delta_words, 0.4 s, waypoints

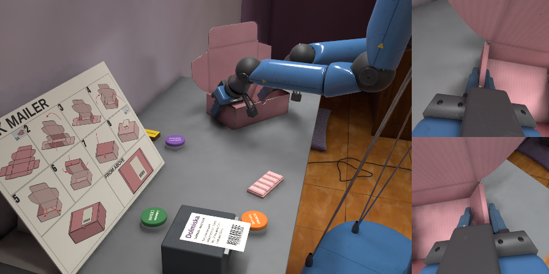R 214 534 1303, -34 76 55, 82 -4 56, 40. L 41 544 1184, -36 78 51, 83 2 56, 13. Base. Camera 575, 0 47 88, 100 -1 0

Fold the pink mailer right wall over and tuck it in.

R right 8 down 8 away 7 tipright 1 close 40 L left 1 down 8 away 1 tipaway 1 tipleft 1 close 8 B500500500
